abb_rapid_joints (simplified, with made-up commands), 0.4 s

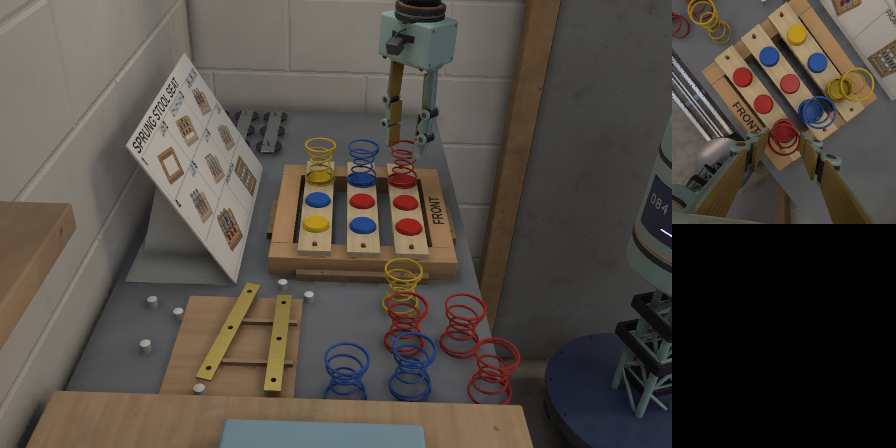R joints 16 32 119 3 28 -46, 661 -168 998, 2 2 -100, 46 -89 -1, 59. Torso joints 171. Base. Camera 1137 931 1575, -24 -80 -55, -96 28 2
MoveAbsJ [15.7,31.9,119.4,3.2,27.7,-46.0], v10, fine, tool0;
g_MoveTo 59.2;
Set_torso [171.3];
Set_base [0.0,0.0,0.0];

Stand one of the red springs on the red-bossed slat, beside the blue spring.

MoveAbsJ [15.7,31.9,119.4,3.3,27.7,-46.1], v10, fine, tool0;
g_MoveTo 74.5;
Set_base [0.0,0.1,0.0];
